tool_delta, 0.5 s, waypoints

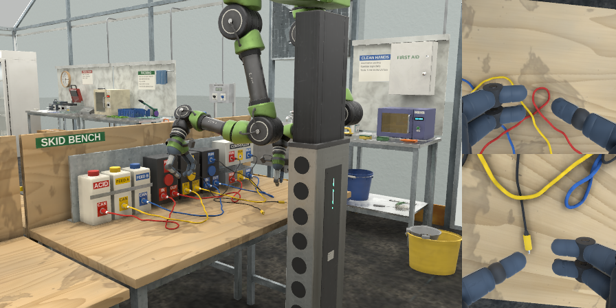R 216 456 1971, 2 97 23, 24 -23 94, 24, tips 0 -21 130, 12 20 131, -12 20 131. L -178 343 1595, 19 97 -17, -66 0 -75, 24, tips 0 21 130, 12 -20 130, -12 -20 130. Base. Camera 546, 0 16 99, 100 0 0

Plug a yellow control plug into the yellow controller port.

R487495510501497500499t500499500i500500500m500500500 L500500500500500500499t500500500i500500500m500500501 B500500500
